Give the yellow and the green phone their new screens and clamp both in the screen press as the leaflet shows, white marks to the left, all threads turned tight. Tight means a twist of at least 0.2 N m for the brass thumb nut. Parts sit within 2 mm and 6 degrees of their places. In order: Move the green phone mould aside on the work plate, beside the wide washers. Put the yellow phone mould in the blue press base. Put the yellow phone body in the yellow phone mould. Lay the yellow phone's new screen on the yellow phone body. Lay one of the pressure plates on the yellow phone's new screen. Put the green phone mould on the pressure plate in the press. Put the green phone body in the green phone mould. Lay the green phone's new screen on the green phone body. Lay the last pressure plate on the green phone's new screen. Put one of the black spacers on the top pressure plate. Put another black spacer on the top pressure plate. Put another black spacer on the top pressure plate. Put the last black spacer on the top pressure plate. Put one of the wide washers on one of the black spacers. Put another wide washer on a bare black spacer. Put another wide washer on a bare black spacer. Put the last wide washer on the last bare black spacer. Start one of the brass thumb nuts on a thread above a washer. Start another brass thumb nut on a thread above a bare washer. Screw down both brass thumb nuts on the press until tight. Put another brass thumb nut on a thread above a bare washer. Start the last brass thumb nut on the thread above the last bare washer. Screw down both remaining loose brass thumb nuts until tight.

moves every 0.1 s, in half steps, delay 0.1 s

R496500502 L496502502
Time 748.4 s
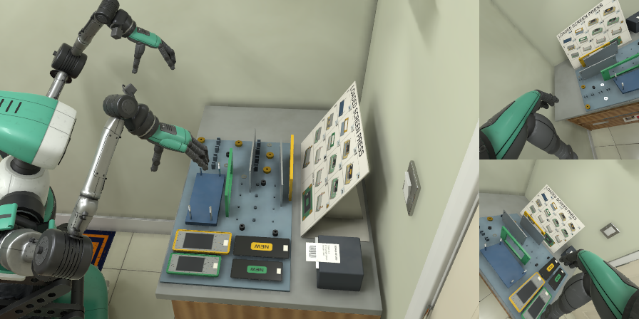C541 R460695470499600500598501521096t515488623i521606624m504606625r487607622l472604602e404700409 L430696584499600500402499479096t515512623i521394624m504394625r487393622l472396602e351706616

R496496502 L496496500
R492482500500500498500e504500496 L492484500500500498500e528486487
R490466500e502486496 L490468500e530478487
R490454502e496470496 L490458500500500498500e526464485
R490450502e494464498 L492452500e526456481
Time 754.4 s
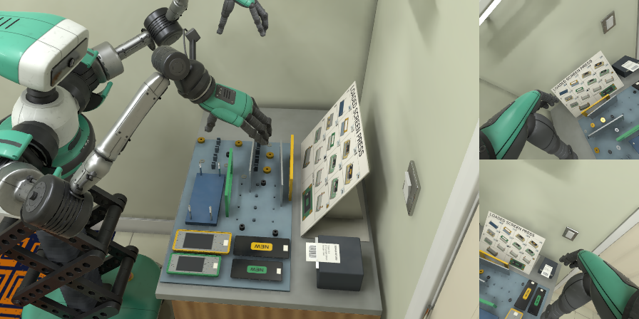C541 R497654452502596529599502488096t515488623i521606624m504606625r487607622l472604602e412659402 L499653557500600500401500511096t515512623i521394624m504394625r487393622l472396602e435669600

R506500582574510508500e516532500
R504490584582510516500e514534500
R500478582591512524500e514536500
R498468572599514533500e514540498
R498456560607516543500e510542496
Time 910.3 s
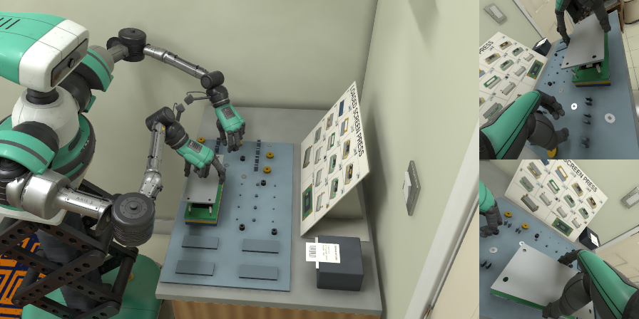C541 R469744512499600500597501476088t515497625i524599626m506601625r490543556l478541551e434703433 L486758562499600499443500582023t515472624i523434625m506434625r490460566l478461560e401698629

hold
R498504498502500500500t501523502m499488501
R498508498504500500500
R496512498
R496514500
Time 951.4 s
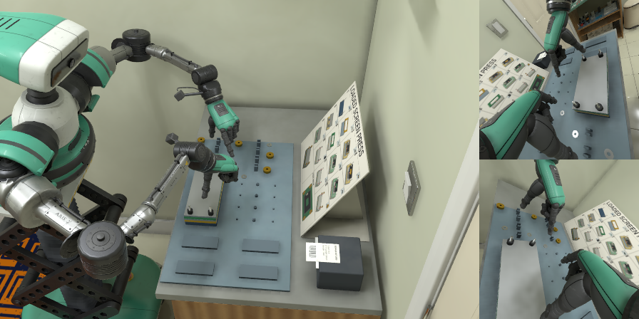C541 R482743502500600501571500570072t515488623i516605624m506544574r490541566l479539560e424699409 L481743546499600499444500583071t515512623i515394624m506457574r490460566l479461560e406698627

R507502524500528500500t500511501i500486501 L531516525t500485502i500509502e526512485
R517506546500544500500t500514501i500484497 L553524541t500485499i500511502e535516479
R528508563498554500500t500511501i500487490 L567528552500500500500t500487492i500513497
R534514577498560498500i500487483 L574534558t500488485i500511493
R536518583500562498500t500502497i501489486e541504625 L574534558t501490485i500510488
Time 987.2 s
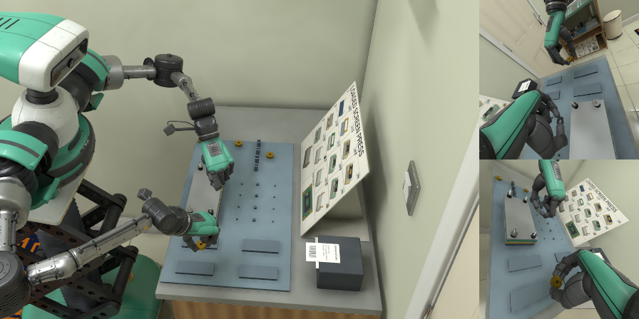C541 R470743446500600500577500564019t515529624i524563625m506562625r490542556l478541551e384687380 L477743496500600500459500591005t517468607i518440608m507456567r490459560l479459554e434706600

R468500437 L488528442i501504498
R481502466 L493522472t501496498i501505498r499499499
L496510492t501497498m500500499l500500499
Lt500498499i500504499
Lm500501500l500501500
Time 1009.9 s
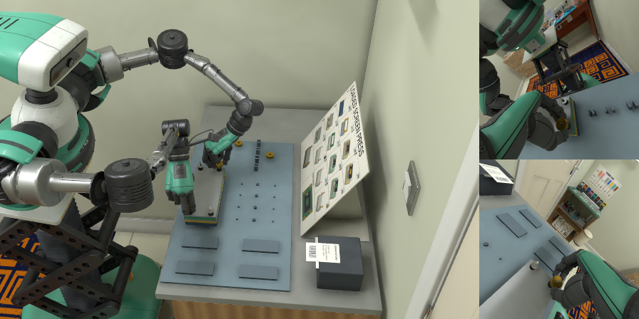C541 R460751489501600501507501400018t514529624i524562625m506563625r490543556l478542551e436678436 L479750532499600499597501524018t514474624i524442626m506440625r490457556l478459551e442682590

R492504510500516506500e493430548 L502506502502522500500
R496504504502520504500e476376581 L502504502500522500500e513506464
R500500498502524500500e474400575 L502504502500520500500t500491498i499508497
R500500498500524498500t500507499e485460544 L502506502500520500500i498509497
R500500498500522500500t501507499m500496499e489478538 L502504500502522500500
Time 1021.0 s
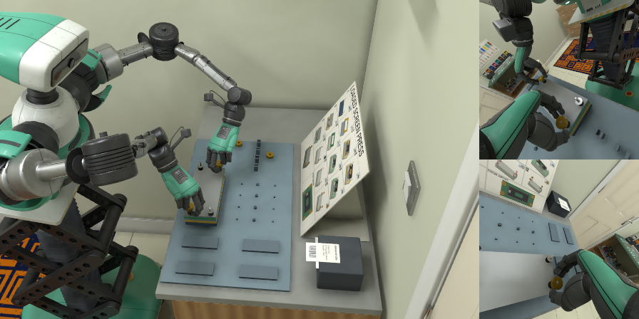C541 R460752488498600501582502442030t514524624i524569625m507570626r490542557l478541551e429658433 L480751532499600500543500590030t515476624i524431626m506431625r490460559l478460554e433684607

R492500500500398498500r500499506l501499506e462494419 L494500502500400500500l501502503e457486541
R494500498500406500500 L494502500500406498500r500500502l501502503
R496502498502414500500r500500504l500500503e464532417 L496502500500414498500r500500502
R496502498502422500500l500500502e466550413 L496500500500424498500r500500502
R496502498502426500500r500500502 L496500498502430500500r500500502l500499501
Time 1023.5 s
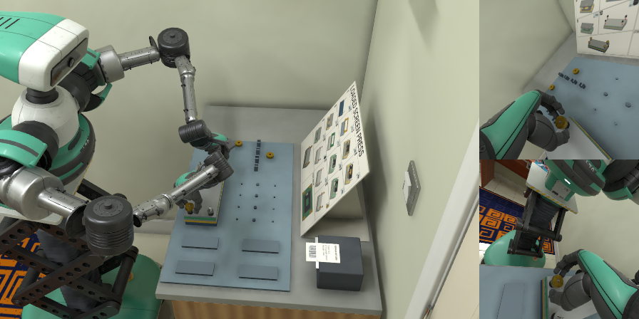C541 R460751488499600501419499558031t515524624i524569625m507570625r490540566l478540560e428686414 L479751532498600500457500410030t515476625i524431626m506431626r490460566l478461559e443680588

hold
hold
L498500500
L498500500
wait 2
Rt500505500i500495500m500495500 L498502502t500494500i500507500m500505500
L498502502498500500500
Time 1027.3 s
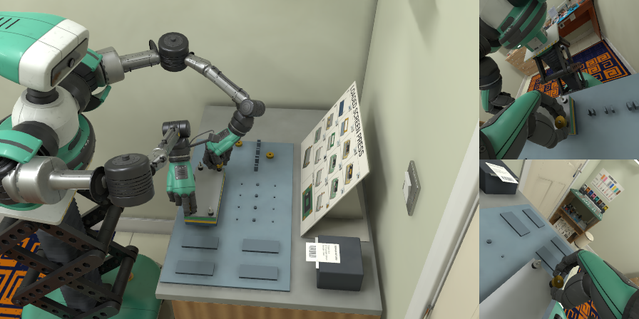C541 R460752489499600501506501400019t514530624i524562625m506564625r490543556l478541551e436676438 L479751533499600499597502523018t516470625i524438626m506436625r489458556l478458551e443685590

R496500500500528500500t502508498i500498499m500497499e484400568 L496500498502530500500e513506462
R498498498502530500500t502506499e476398577 L498498498500530500500
R500498498502536500500t501506499i499496499e474428575 L498498498500534500500
R496500496500552502500i499497500e470446593 L498500498500552500500
R496500496500572500500e465458609 L496500498500572500500
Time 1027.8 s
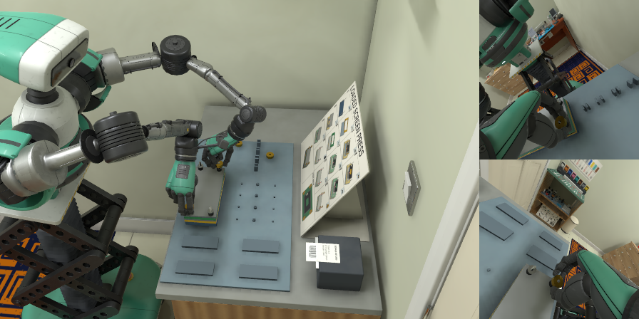C541 R460752489499600501480501402019t515530624i524563625m506564625r490543556l478541551e431656452 L479751533499600499600501497018t516470625i524438626m506436626r489458556l478458551e445685585

R498498498500566500500t501509497e474484587 L496500498500568500500
R500498500502536500500t501511497i500497499 L496500498502538500500
Rt502511497i499496498m500496498
Rt502508498 Lt498491497i499505498r500499500
Rt503509498i499496499m500495498 Lt497493498m500505498
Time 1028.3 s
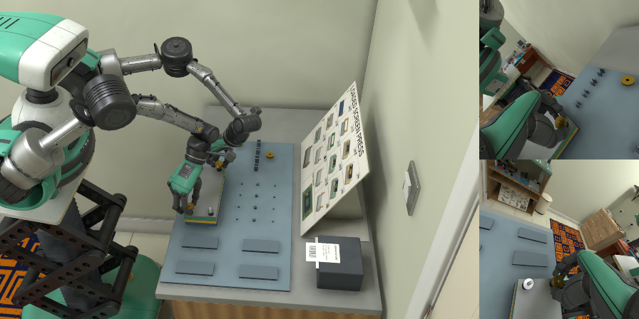C541 R460752488500600501442501419019t513530624i524563625m506565625r490543556l478541551e424648468 L479751533499600500590501456018t516470625i524439626m506436626r489458556l478458551e446683580

Rt502505499i500498500m500497499 Lt498496499i499503499m500503499
Rt500501500i500499500m500499500 Lt500499500i500501500m500501500r500501500
R496500498500480500500t500499500i500501500m500501500e510514496 L496500498500480500500t501500500i500499500m500499500
R494502498500440500500t500499500i500502500m500502500e515514474 L496500498500438500500t500501500i500498500m500498500
R494502498500408500500t500498500i500503500m500503500e525520445 L496500500500406500500t500502500i500498500m500498500
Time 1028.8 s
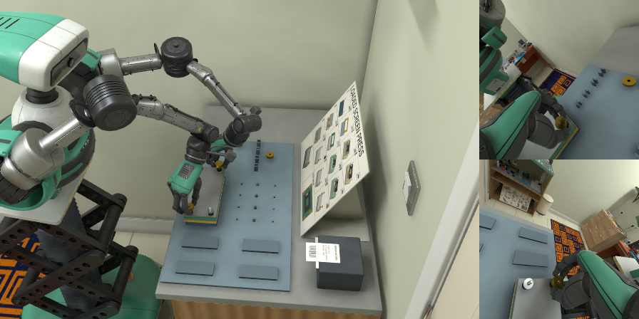C541 R460752488499600501446501416021t513529624i524563625m506565625r490543556l478541551e424648467 L479751533499600500592501461020t516472625i525437626m506435626r490458556l478458551e446683580

R494502500500396500500t500498500i500503500m500503500e528526425 L496500502500396500500t500503500i500498500m500497500
R494502500500392500500t499498499e528534415 L496500502500394498500t500505500i499494500m500496500r500501502l500501501
R494502500500392498500e527546403 L494500500500392498500t500503500m500498500r500501506l501502505e472508561
R496502502500394498500i500501500e523556395 L496500500500392500500r500501506l500502503
R496502502502394500500e511558390 L496500502498394500500i500499500l501502505
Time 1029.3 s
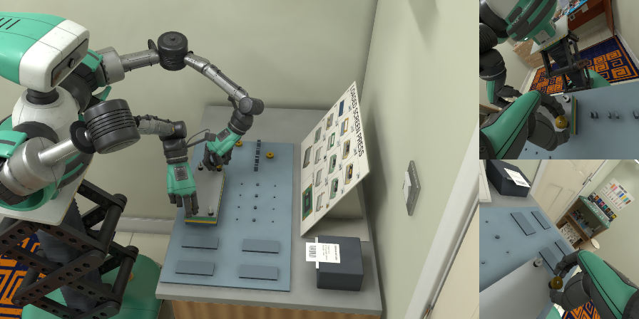C541 R460752488498600501535501406028t514525624i524567625m506569625r490543556l478541551e429652447 L479751532499600501587501550030t515476625i524431626m506431626r490459558l478459552e440685596

R494504500502392500500t501500501i500502500r500498503l500499501 L496502502498394498500r500500502l501501504
R494504498502392498500r500496505l501498505 L496500502500392498500t500499500i500501500r500500502e450492559
R494502500500396498500r500499505l500499504 L496500502500396498500r500500502
R492500500500404500500t501500500r500499503l500499503 L496500502500402498500r500500502l500500502
R494500498502410500500r500500502l500500502e464518417 L496502500500410498500r500500502e475478523
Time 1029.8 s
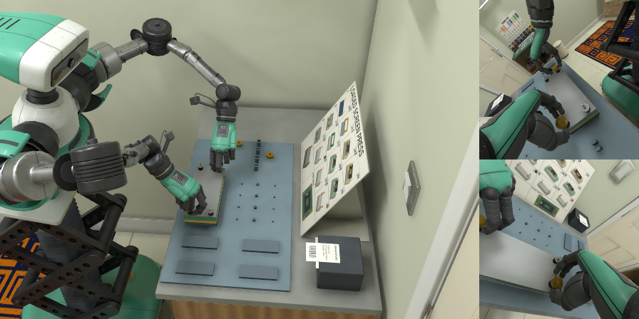C541 R460752488498600500597502475029t514525624i524569625m506569625r490540560l478540555e425656423 L479751533498600501507499600030t515476625i524431626m506431626r490459564l479461558e425683615

R496502498502416500500r500500502e464544409 L496502500500418498500
R496504496502422500500r500500502l501500502e468548427 L496500498500424498500
R496504498502426500500r500500502 L496500498500428500500e506492494
R496502500502434500500r500500502l500500502 L496500500500434500500
R496502500502440500500r500500502l500500502 L494504502500440500500
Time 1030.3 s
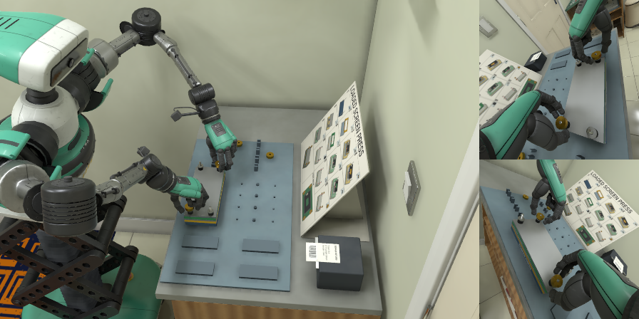C541 R460752488498600500587502548030t515525624i524569625m506569625r490541563l479539558e415661404 L480751532498600500438499578029t515475625i524431626m506431626r490459566l479461560e418678620

R494502500502444500500r500500502e499462522 L498500500500444498500
R492504500502446502500e507460534 L498500498500448498500
R498502500502454500500e512496518 L498502498500452498500
R500500502502458498500e512544484 L498502500500456500500
R496502502500458498500e511588460 L498500498502460500500
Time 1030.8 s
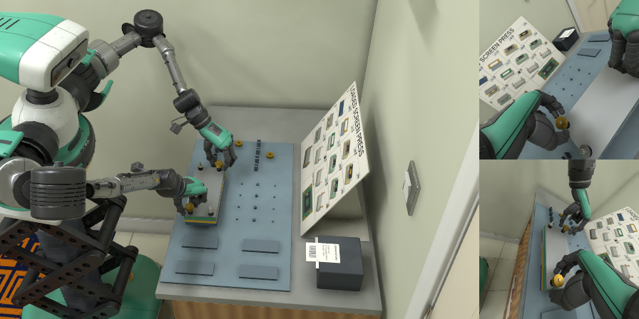C541 R460752488498600500553501585030t515525624i524569625m506569625r490540566l478539559e413654406 L479752533499600499408499538029t515475625i524431626m506431626r490459566l479461560e420679618

R494504500500458500500e513604460 L496502500502460500500
R496504498500456500500e511600472 L496502500502454500500
R496502498500434500500e520602489 L496502500500434500500
R496502498500412500500 L498502500500412500500
R498502500502398500500 L500502500502400502500e572500410
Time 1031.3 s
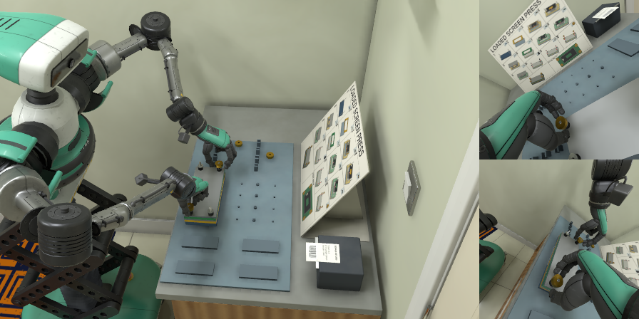C541 R460751488499600499512501599030t515525624i524569625m506569625r490540566l478539559e414675397 L479751533499600500400499494029t515475625i524431626m506431626r490459566l479461560e428678611

R500500502502394500500 L498502500502396502500
R498500502500392500500e566530582 L498500500502394500500e556514406
R496502502500396500500 L496500500502398500500
R498500502500432500500 L496500498502432500500
R498502502498472500500 L494502498500472502500
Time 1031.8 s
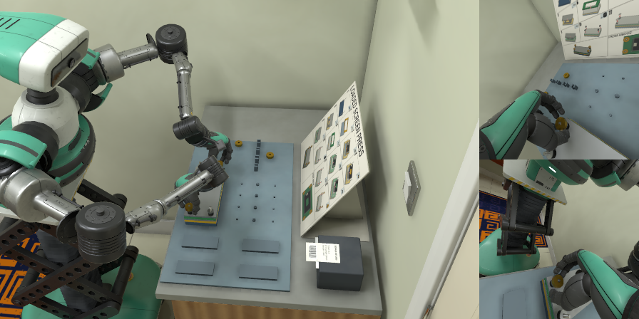C541 R460751488499600501422498563030t515525624i524569625m506569625r490540566l478539559e428686413 L480751533499600500451500413029t515475625i524431626m506431626r490459566l479461560e443681589

L496502500
hold
Rt500502500i500498500m500498500 Lt500497500i500504500m500503500
Rt500504500i500495500m500495500 Lt500494500i500506500m500506500
Rt500504500 Li500506500m500506500
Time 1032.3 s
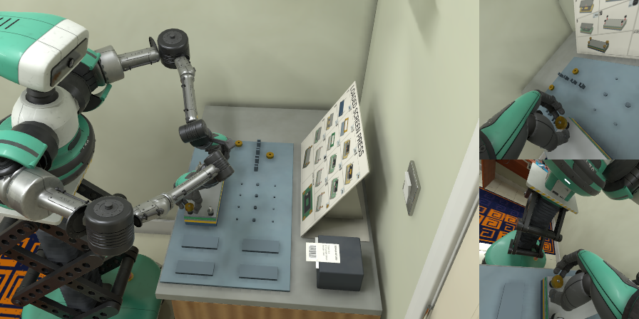C541 R460751488499600500419499558029t515525624i524569625m506569625r490540566l478539559e428686414 L479751533499600500456499410028t516475625i524432626m506431626r490459566l479461560e443681589

Rt500504500i500495500m500495500 Lt499494500i500507500m500506500
R496500498500506500500t500504500i500495500m501500500e504500508 L496500500500504500500t500500499i500506499m500501499
R496502498500540500500t500499500i500499500m500499500e490496482 L496500500500540500500t500496499i499502499m500503499e492490514
R496502498498580498500t501504499i499498499m500498499 L496502500500580500500t500491498i499503499m500505498r500500499l500500499
R496502498498602498500t501508498i499496498m500494498r500500497l501500498 L496500500500602500500t500486497i499504499m500507498r500500497l501500497
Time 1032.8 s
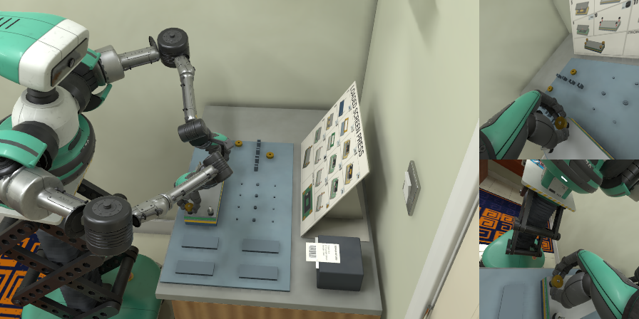C541 R460752488499600500431499573022t514528624i525564626m506566626r490540566l478539559e424684408 L480752533498600500440499420020t516472625i524439626m506436626r490459566l479461560e440679594

R498500500500606498500t501511497i498494498e454484443 L494500500500606500500t500486496i499505498m500507497e454492573
R498500500502604500500m500493497r500500497l501500497 L496502502498604500500t499487496r500500497
R498500500500602500500t501508498r500500497e465452471 L496502502498600500500r500500497l501500497e444502570
R498500500500588498500l500500498e482438494 L496500502498588498500
R498500500500570498500r500500497l500500498 L496500504498572498500r500500497
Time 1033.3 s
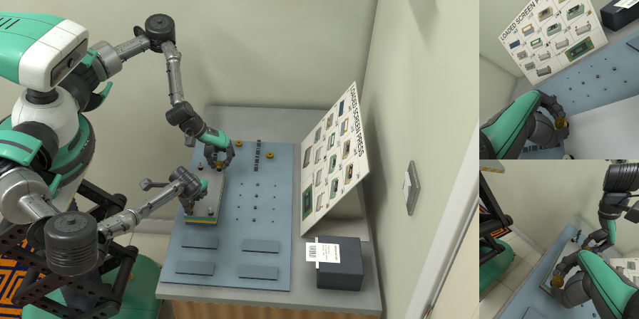C541 R460752488498600499509501600019t515531624i524563625m506565625r490540562l479539557e414677397 L479752532497600500400498492018t517471625i524439625m506437626r490459562l479461556e429678610

R498500500500560498500r500500497l500500498 L498500504498562498500r500499497l500500498
R498500500500558500500e504482512 L498500502500558500500e478498519
R496502500498564500500r500501497l500501498 L498500502500562500500
R498502500498570500500e512562492 L498502502500568500500t498488497r500499498l500499498
R498502500500572498500e518576498 L498502504498572500500
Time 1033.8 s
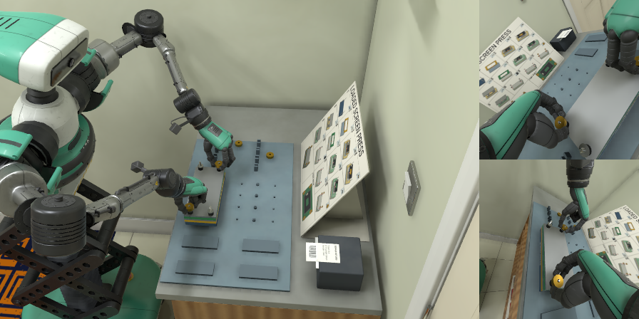C541 R459752488498600500564501577019t515531624i524564625m506565625r490540559l479540554e412667398 L479752532498600501413498550018t517470624i524438625m506436626r490459558l479461553e419678619

R500500498500572498500t500509497r499501499l500501498 L498500504498572500500
R500500500498572498500 L500500504498570500500t497488497r499499499l500499499
R500502500498572500500 L500502502498572500500
R498502500500578500500i500495499m500496499r500501499e550510557 L500502502498578500500
R500502500498586500500 L500500502498586500500
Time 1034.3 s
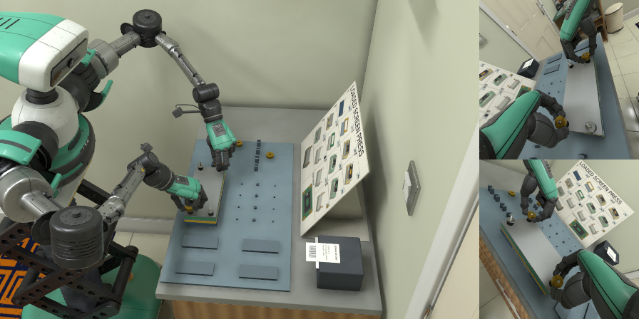C541 R460752489498600501597501522019t515530624i523563625m506564625r490542557l478541551e418678401 L479751533498600501462499592018t517470625i524438625m507436626r490458556l478459551e419680619

R500502500498594500500e556508579 L500500500498594500500
R500502500498600500500e552506587 L500500500498602500500
R500502500498604500500 L500500500498606500500
R500502500498606502500e538504589 L500500500500608502500
R500502498498608502500e528468591 L500500498500608502500
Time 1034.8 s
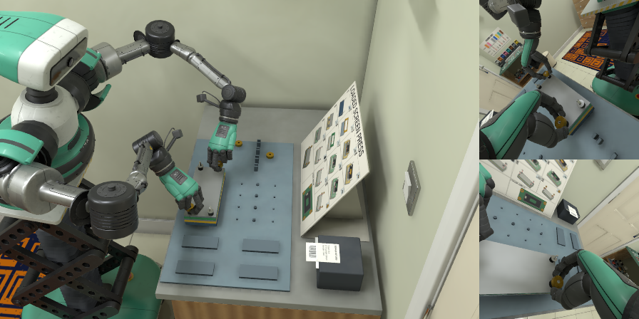C541 R460752489499600502580502440019t514529624i524562625m507564625r490542556l478541551e431681421 L479751533499600500546500589018t516470625i524438625m507436626r490457556l478459551e431684609

R500500498498608502500e518460582 L500500498500608502500
R500498500500588500500e509482554 L498500498500588500500
R498500498500558500500t503511498i499498499 L498500496500560500500
R498502498500540502500 L498500496500540502500
R496502502500532502500e501476532 L496500498500534500500
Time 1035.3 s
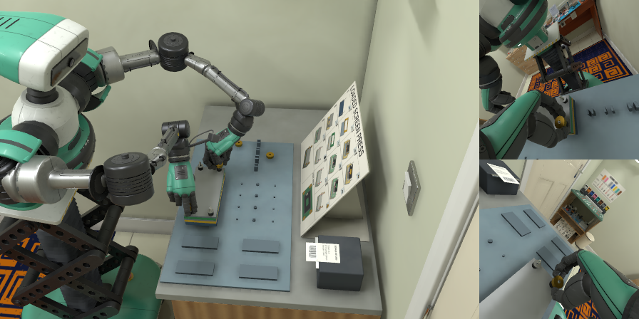C541 R460752489500600501511501401019t513529624i524562625m507564625r490542556l478541551e436675437 L479751533499600500596501527018t516470625i524438625m507436626r490457556l478459551e442685591

R496502500500530502500e486404566 L496500498500532500500e511508468
R498500498502532500500e474388585 L496500498500532500500
R500498498502536500500t502509497i499495498m499495498r500501500e474426575 L496500498502534500500
R498500498500550500500e470446591 L496500496502552500500
R496502496500568500500e465458605 L496500496500570500500
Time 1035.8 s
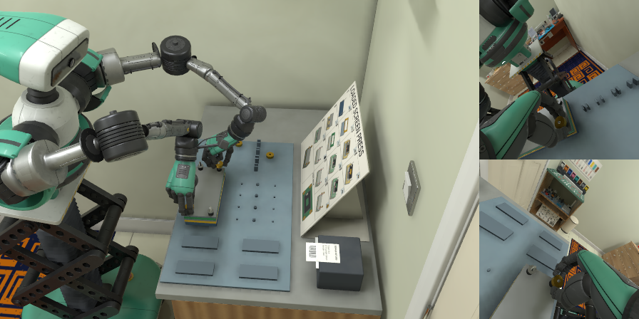C541 R460752489499600501480501402019t514530624i524563625m506565625r490543556l478541551e431656452 L479751533499600500600501497018t516470625i524438625m507436626r490457556l478459551e445685585

R498496498500566500500e472482589 L496498498500568500500
R500496500502538502500t502511497i499497500m500497499 L496500498500540500500
R498498498502512502500 L496500496
hold
hold
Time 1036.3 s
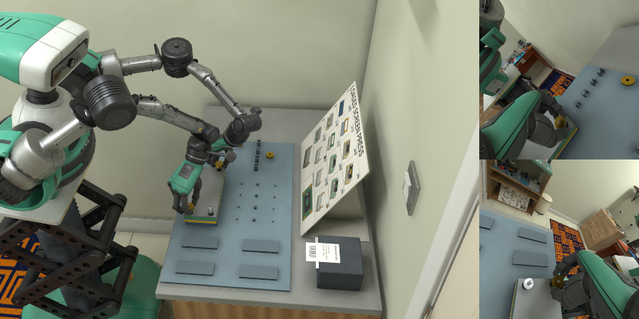C541 R461752488499600501442500419019t514530623i524563625m506565625r490543556l478541551e424648468 L480752533499600500590501457018t516470625i524438625m507436626r490457556l478459551e446684580

Rt502505499i500497499m500497499 Lt498493498i500503499m500505498
R496500498500492500500t500501500i500499500m500499500 L494500498500492500500t500499500i500501500m500501500
R494502498500456500500t500499500i500501500m500501500e514514484 L494500498500456500500t500501500i500499500m500499500
R494502498500418500500t500499500i500502500m500502500e521514453 L494500498500418500500t500501500i500498500m500498500e496516512
R494502500500398500500t500499500i500503500m500503500e526520431 L496502498500398500500t500502500i499498500m500498500
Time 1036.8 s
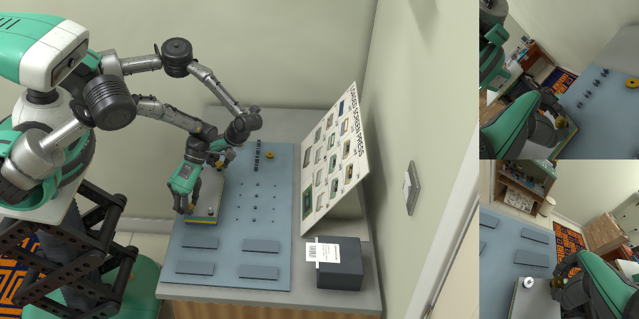C541 R460752488499600501453500412021t514529624i524563625m506565625r490543556l478541551e424648467 L479751533499600500595501469020t516471625i524437625m507435626r490457556l478459551e446684582

R494504500500394500500t499498500i500503500m500503500e530532417 L496500500500394500500t500502500i500498500m500497500
R494504500500392500500t499499499i500503500e529544405 L496502502500392500500t500505500i499495500m500496500r500501502l500501502
R496502500502392500500t499499499e523550393 L496500502500392500500t500503499m500497499r501503503l500501503
R494502500502394500500e517564384 L496500502500394500500i500497500m500499499r500502506
R494502500502394498500e499544394 L496500500500394498500r500501504l501501505
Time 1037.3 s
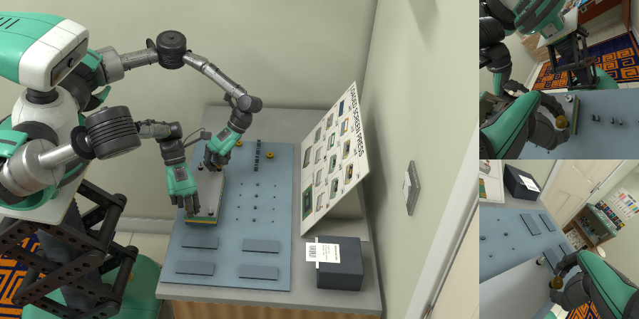C541 R460752488498600501546502411028t514526624i524568625m506569625r490543556l478541551e429653444 L479752532499600501580501560030t515476625i523432625m507430626r490459558l478460553e439686598

R494504500500394498500 L496500500500392498500r500500503e448494563
R494502500500394498500 L494500502498394498500r500500502l501500504
R494500500502400500500 L496500502498400498500r500500502l500500502e457486541
R494502498502406500500 L496504502500406498500r500500502l500500502
R496502498502412500500t501500501i500501500r500499502l500499502e464536413 L498500500500414498500r500500502
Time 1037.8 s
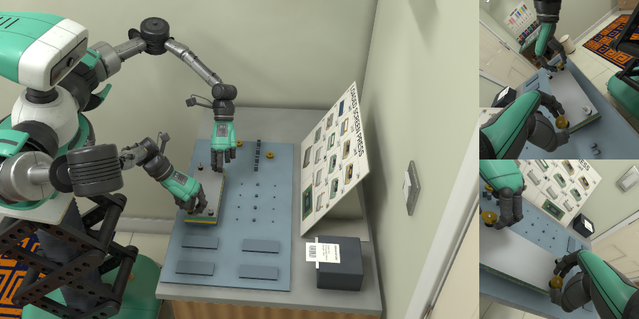C541 R460752489498600500599502486028t514525623i524568625m506569625r490543556l478541551e424656421 L479752533498600500497500600030t515476624i524431625m507430625r490460563l479461558e423683616

R496502498502420500500r500498506l501498505e468554419 L496500498500422498500r500500502
R494502498502426500500t501499501r500499504l500499504 L494502498500426500500
R494502498502432500500r500497504 L496500500500432500500
R496502498502438500500m501500500r500498504l500500502 L496500500500438500500
R496504500502442500500r500499505e496468516 L498502500500444498500
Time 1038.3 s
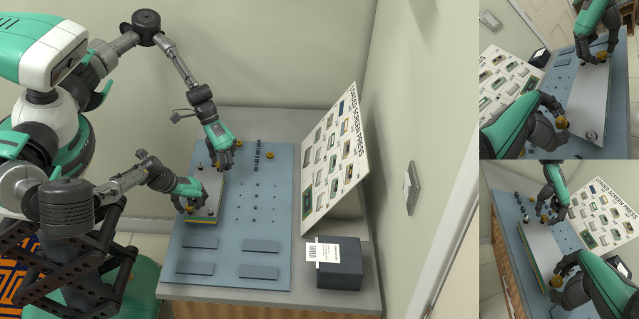C541 R459752488498600500584502554030t514525624i524569625m506569625r490541561l478540555e414661403 L479752533498600500432499574030t515476624i524431625m507430625r490460566l478461559e417678620

R494504500502444502500 L498502500500446498500
R494502502500450500500l500500502e511476528 L498502500500450500500
R500500502502458498500 L498500500500454500500
R496504500502460500500e511576464 L496500498502458500500
R496502498500460500500l501500501e511602456 L496502498502460500500
